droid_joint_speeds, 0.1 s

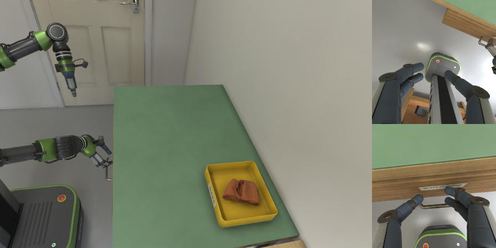R joints -32 -4 70 50 -23 68, 479 11 782, 62 0 -79, 0 -100 0, 41, tips 0 -30 145, 12 29 146, -12 28 146. L joints 24 -17 123 42 -108 93, 342 262 972, 0 0 -100, 26 -97 0, 40, tips 0 29 146, 12 -28 146, -12 -28 147. Torso joints 768. Base. Camera 590 -665 1664, 22 68 -70, 97 -20 12

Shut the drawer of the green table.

[0.04, 0.06, -0.07, 0.05, -0.02, -0.08, 0.66, 0.000, 0.000, 0.000, 0.000, 0.000, 0.000, 0.000, 0.000, 0.000, 0.00, 0.00, 0.00, 0.00, 0.00, 0.00, 0.68, 0.000, 0.000, 0.000, 0.000, 0.000, 0.000, 0.000, 0.000, 0.000, 0.000, 0.000, 0.000, 0.00]
